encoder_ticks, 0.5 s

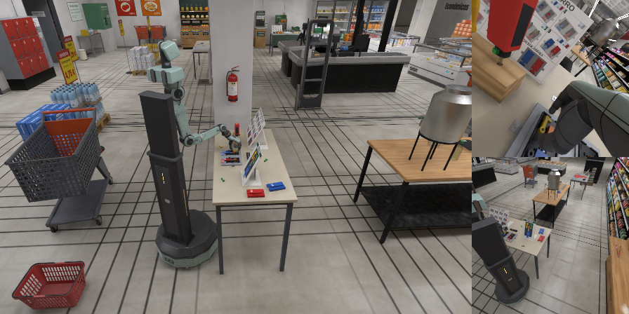R joints 26 2 95 -21 -67 36, 514 -273 907, 0 1 -100, 50 -86 -1, 30, tips 19 22 149, 19 90 150, 8 53 86, -13 50 77. Torso joints 823. Base. Camera -1421 -1208 2133, 77 37 -52, 43 -90 0
2349,2076,3124,1810,1290,2462,30,19,22,149,19,90,150,8,53,86,-13,50,77,823,0,0,2048

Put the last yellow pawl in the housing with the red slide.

2326,2079,3168,1786,1225,2504,33,19,20,149,19,92,150,7,53,90,-13,48,79,823,0,0,2048
